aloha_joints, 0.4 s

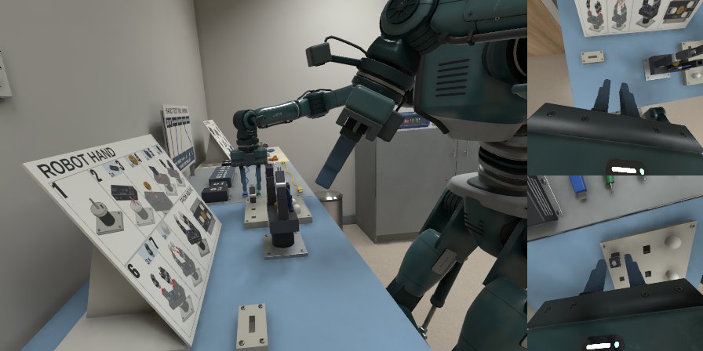R joints 76 40 -83 78 -100 85 127, 542 -248 67, 0 0 -100, -100 0 0, 34. L joints 78 75 -72 132 -106 73 39, 425 247 206, 47 -17 -86, -34 -94 0, 18. Torso joints 388. Base. Camera 520 631 301, -2 -97 -22, -100 4 -8
[1.358, 1.305, -1.250, 2.312, -1.857, 1.274, 0.686, 0.16, 1.321, 0.701, -1.451, 1.356, -1.746, 1.488, 2.222, 0.31, 0.388, 0.000, 0.000, 0.000]

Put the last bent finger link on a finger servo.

[1.358, 1.305, -1.250, 2.312, -1.857, 1.274, 0.686, 0.16, 1.313, 0.697, -1.453, 1.350, -1.750, 1.480, 2.220, 0.00, 0.388, 0.000, 0.000, 0.000]
